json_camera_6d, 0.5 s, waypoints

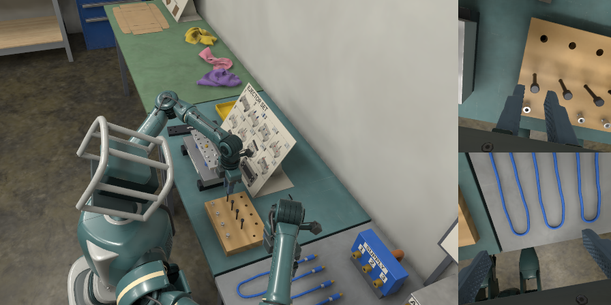R 131 294 1004, -5 73 69, 40 64 -66, 110. L -3 130 1362, -5 73 68, 38 64 -66, 25. Base. Camera 1140, 5 -73 -68
{"right": {"position": [0.131, 0.294, 1.004], "rotation": [0.917, -0.240, 0.317, 0.395, 0.644, -0.655], "gripper": 0.110}, "left": {"position": [-0.003, 0.130, 1.362], "rotation": [0.922, -0.230, 0.311, 0.384, 0.643, -0.662], "gripper": 0.025}, "base": [0.000, 0.000, 0.000]}

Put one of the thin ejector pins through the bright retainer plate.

{"right": {"position": [0.131, 0.294, 1.004], "rotation": [0.917, -0.240, 0.317, 0.395, 0.644, -0.655], "gripper": 0.110}, "left": {"position": [-0.003, 0.146, 1.377], "rotation": [0.922, -0.230, 0.312, 0.384, 0.643, -0.662], "gripper": 0.025}, "base": [0.000, 0.000, 0.000]}
